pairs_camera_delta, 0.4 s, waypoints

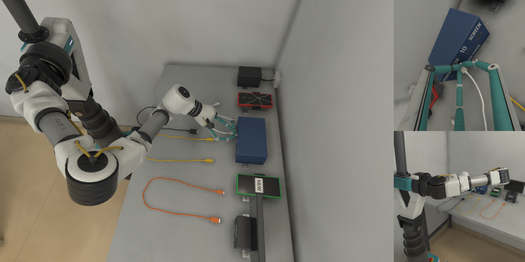R 156 6 852, 76 40 51, -64 36 68, 7, tips 0 1 197, 11 8 198, -12 8 198. Base. Camera 781, -3 -53 -84

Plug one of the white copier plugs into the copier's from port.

position x=-7 y=+2 z=+1 rotation rx=+0.1 ry=+0.4 rz=+0.7 grip=+3 thumb thumb_x=+0 thumb_y=-3 thumb_z=+0 index index_x=+3 index_y=+1 index_z=+0 middle middle_x=-3 middle_y=+1 middle_z=+0
